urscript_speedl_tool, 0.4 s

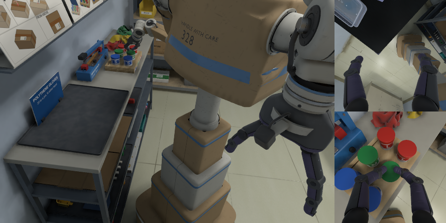R -198 618 1427, -32 77 55, 87 1 50, 14, tips 0 -16 146, 0 15 147. L 184 303 234, 0 100 0, -63 0 78, 126, tips 0 75 146, 0 -74 147. Base. Camera 722, 4 62 79, 100 -6 0

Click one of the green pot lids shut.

speedl(in_tool([-0.032, 0.000, 0.028, 0.00, 0.00, 0.00]), a=5) # right
rq_move(226) # right
set_thumb([0.000, 0.000, 0.000]) # right
set_index([0.000, 0.000, 0.000]) # right
speedl(in_tool([0.002, -0.009, 0.003, -0.01, 0.00, 0.00]), a=5) # left
rq_move(0) # left
set_thumb([0.000, 0.000, 0.000]) # left
set_index([0.000, 0.000, 0.000]) # left
set_base([0.000, 0.000, 0.000])
